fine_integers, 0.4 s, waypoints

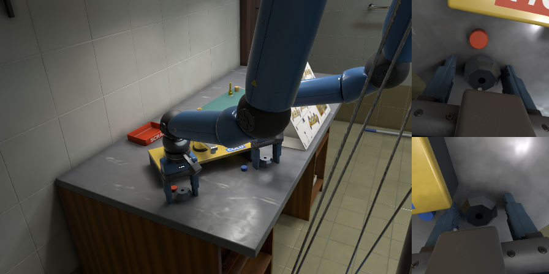R 411 -83 12, 0 0 -100, -27 -96 0, 67. L 453 223 12, 0 0 -100, -27 -96 0, 68. Base. Camera -235 653 601, 71 -54 -45, -63 -78 -5
41088,-8278,1207,31126,-4204,-32,6694,45330,22343,1202,31116,-4283,1,6826,0,0,0

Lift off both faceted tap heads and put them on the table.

41306,-8136,1973,31121,-4238,-47,6859,45295,22033,1872,31128,-4274,-40,6860,1,-2,-2
